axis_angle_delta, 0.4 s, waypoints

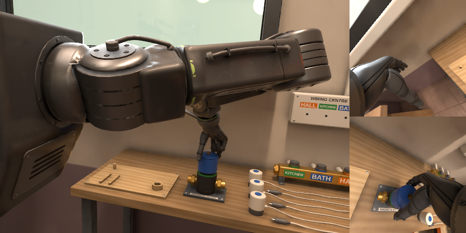R 503 -333 108, -20 11 -97, 81 -54 -22, 74, tips 13 -4 104, 20 82 106, 5 83 105, -9 34 55, -19 34 48. L 544 163 259, 0 0 -100, -100 0 0, 81, tips 13 10 103, 18 -89 104, 3 -90 105, -11 -90 102, -24 -88 86. Base. Camera -262 -338 387, 97 14 -20, 15 -99 5

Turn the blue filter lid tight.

right position: 0.0 -0.2 0.0; rotation: 0.00 -0.01 1.00 64.2; thumb: 0.0 0.0 0.0; index: 0.0 0.1 0.0; middle: 0.0 0.1 0.0; ring: 0.0 0.0 0.0; little: 0.0 0.0 0.0
left position: 0.0 0.0 0.0
base: 0.0 0.0 0.0
